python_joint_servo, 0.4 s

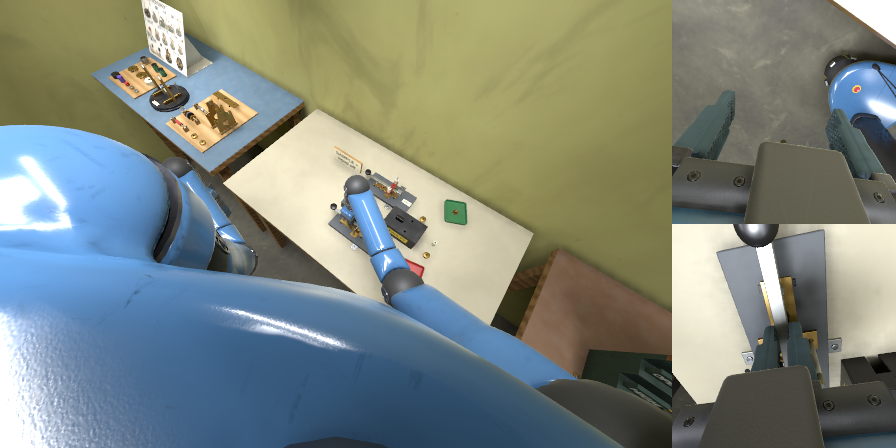R joints -40 26 67 0 -93 -33, 477 113 66, 0 0 -100, 96 -29 0, 12. L joints 60 15 95 0 -110 -60, 300 596 123, 0 0 -100, 0 -100 0, 94. Torso joints 801. Base. Camera 88 23 855, 40 16 -90, 38 -93 0
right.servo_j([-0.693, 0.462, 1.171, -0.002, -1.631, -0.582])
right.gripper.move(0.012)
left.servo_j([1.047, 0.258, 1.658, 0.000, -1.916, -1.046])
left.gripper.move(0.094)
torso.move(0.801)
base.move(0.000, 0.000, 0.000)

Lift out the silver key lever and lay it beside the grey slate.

right.servo_j([-0.695, 0.460, 1.322, -0.001, -1.781, -0.581])
right.gripper.move(0.000)
